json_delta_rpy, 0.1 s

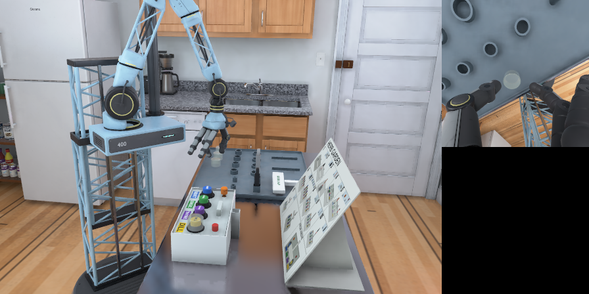R 244 342 992, 2 -4 -100, 22 -97 5, 58, tips 0 -41 176, 30 123 158, 0 39 178, -30 124 157. Camera 1557 -573 1538, -77 55 -31, 58 81 1

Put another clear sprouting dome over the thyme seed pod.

{"arm": {"position": {"x": -0.9, "y": 0.8, "z": -1.2}, "rotation": {"roll": 0.0, "pitch": 0.1, "yaw": -0.1}}}
